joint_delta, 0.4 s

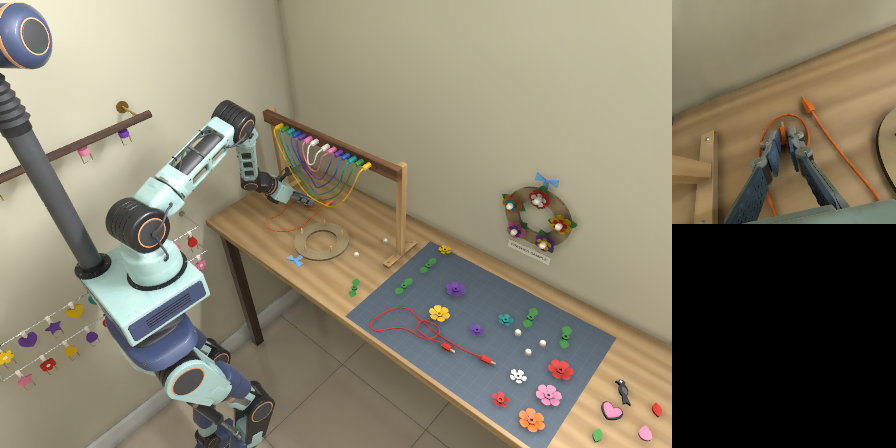R joints -9 70 23 94 -130 44 141, 670 192 23, 71 -10 -70, -15 -99 -1, 14. Torso joints 408. Base. Camera -209 -976 1123, 50 58 -65, 71 -70 -7

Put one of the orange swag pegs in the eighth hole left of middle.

R503488503516503500501486 B500500500
